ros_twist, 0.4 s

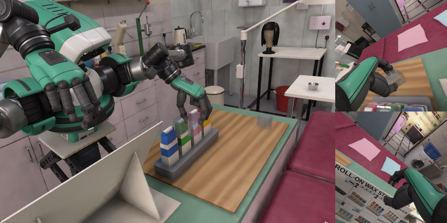R 522 -281 359, 1 0 -100, 100 -1 1, 38, tips 15 20 125, 24 73 125, 6 73 126, -10 41 66, -21 39 59. L 564 57 216, 3 -1 -100, -94 -35 -2, 28, tips 15 -26 124, 24 -70 125, 6 -70 124, -11 -43 56, -22 -42 50. Base. Camera 929 -510 546, -58 71 -40, 79 60 -9

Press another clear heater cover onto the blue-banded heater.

right_twist: {linear: {x: 0.000, y: 0.000, z: 0.000}, angular: {x: 0.00, y: 0.00, z: 0.00}}
right_gripper: {position: 0.038}
right_thumb: {thumb_x: 0.000, thumb_y: 0.000, thumb_z: 0.000}
right_index: {index_x: 0.000, index_y: 0.000, index_z: 0.000}
right_middle: {middle_x: 0.000, middle_y: 0.000, middle_z: 0.000}
right_ring: {ring_x: 0.000, ring_y: 0.000, ring_z: 0.000}
right_little: {little_x: 0.000, little_y: 0.000, little_z: 0.000}
left_twist: {linear: {x: -0.151, y: -0.033, z: 0.061}, angular: {x: 0.01, y: 0.00, z: -0.64}}
left_gripper: {position: 0.013}
left_thumb: {thumb_x: 0.000, thumb_y: 0.000, thumb_z: 0.000}
left_index: {index_x: 0.000, index_y: 0.000, index_z: 0.000}
left_middle: {middle_x: 0.000, middle_y: 0.000, middle_z: 0.000}
left_ring: {ring_x: 0.000, ring_y: 0.000, ring_z: 0.000}
left_little: {little_x: 0.000, little_y: 0.000, little_z: 0.000}
cmd_vel: {linear: {x: 0.000, y: 0.000}, angular: {z: 0.000}}
